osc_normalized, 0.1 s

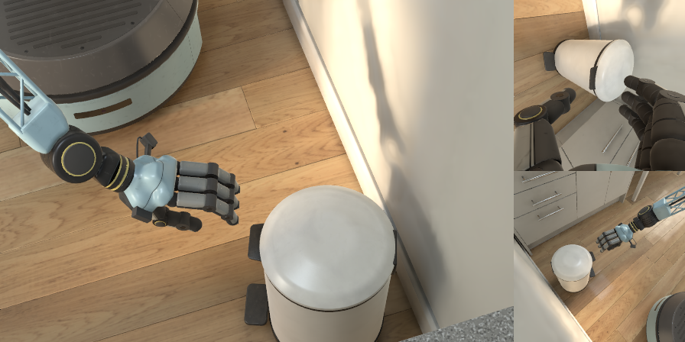R 823 161 452, 24 68 -70, 20 67 72, 82, tips 0 -55 176, 30 51 178, 0 51 178, -30 51 178. Camera 1522 124 1734, -50 9 -86, 28 96 -6

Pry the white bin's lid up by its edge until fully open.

[0.030, 0.039, -0.088, 0.056, -0.009, -0.020, 0.12, 0.000, 0.000, 0.000, 0.000, 0.006, 0.003, 0.000, 0.006, 0.003, 0.000, 0.006, 0.003]
